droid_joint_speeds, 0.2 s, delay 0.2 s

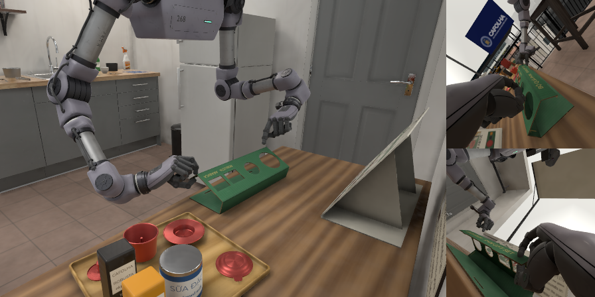R joints -27 23 78 152 -72 -141, 262 -183 72, 66 66 -37, 23 29 93, 1, tips 13 34 110, 22 55 109, 5 44 67, -12 41 59, -27 39 54. L joints -11 9 119 61 -93 -87, 339 145 114, 22 -26 -94, 15 96 -24, 0, tips 33 -78 95, 26 -110 121, 5 -40 64, -11 -38 59, -27 -36 55. Torso joints 573. Base. Camera 789 -737 435, -58 74 -34, 78 63 3

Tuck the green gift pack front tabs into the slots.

[0.00, 0.00, 0.00, 0.00, 0.00, 0.00, 1.00, 0.000, 0.000, 0.000, 0.000, 0.000, 0.000, 0.000, 0.000, 0.000, 0.000, 0.000, 0.000, 0.000, 0.000, 0.000, 0.00, -0.18, -0.02, -0.16, -0.05, -0.07, 1.00, 0.000, 0.000, 0.000, 0.000, 0.000, 0.000, 0.000, 0.000, 0.000, 0.000, 0.000, 0.000, 0.000, 0.000, 0.000, 0.000, 0.000, 0.000, 0.00]
